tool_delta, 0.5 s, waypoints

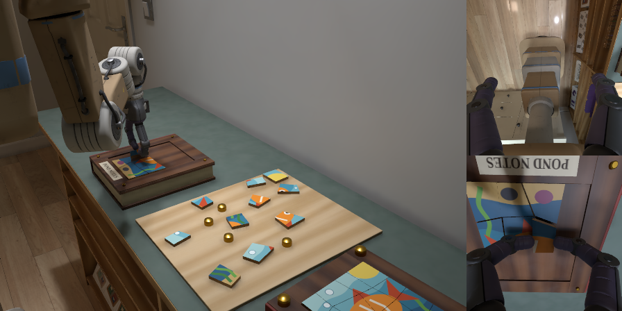R -255 482 1020, 0 100 0, -53 0 85, 23, tips 0 -20 130, 0 19 131. L -635 221 789, 0 100 0, 84 0 55, 126, tips 0 75 146, 0 -74 147. Base. Camera 551, -1 44 90, 100 3 0

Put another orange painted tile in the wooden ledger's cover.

R496502504500500500485t500508496i500488494 L501500500500500500500
